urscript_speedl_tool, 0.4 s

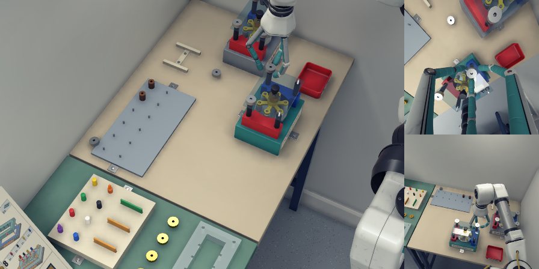R 228 1293 1210, 0 100 0, 100 0 -9, 36, tips 0 -25 200, 21 12 200, -21 12 199. Base. Camera 1439, 3 80 60, 100 -4 0

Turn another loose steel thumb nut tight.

speedl(in_tool([0.001, -0.001, 0.000, 0.00, 0.00, -2.07]), a=5)
rq_move(202)
set_thumb([0.000, 0.000, 0.000])
set_index([0.000, 0.000, 0.000])
set_middle([0.000, 0.000, 0.000])
set_base([0.000, 0.000, 0.000])
